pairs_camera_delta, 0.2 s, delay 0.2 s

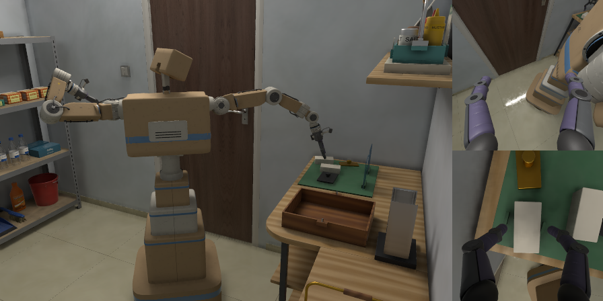R 573 20 2093, 37 90 22, -22 32 -92, 70, tips 0 -44 146, 0 43 147. L -690 -253 1968, 66 41 63, 61 18 -77, 126, tips 0 75 146, 0 -74 147. Base. Camera 1554, -1 -95 -33

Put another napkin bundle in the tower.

R: position x=+1 y=+24 z=+8 rotation rx=+0.4 ry=-0.3 rz=-0.5 grip=+1 index index_x=+0 index_y=+0 index_z=+0 | base forward=+0 left=+0 turn_left=+0.0
